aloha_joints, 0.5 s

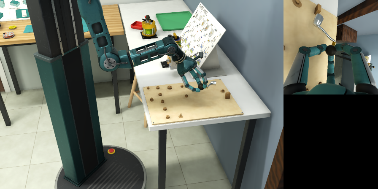R joints -46 4 100 6 -65 95, 446 276 98, 71 -7 -70, 29 -88 38, 22, tips 0 -21 151, 19 11 151, -13 8 151. Torso joints 745. Base. Camera 910 -818 883, -48 66 -57, 82 57 -3
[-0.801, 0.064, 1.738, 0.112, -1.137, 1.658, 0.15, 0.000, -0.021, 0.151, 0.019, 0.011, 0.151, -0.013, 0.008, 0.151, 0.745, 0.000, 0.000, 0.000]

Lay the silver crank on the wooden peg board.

[-0.632, 0.234, 1.447, 0.270, -1.046, 1.475, 0.05, 0.000, 0.004, 0.138, -0.012, -0.006, 0.130, 0.014, -0.008, 0.131, 0.745, 0.000, 0.000, 0.000]
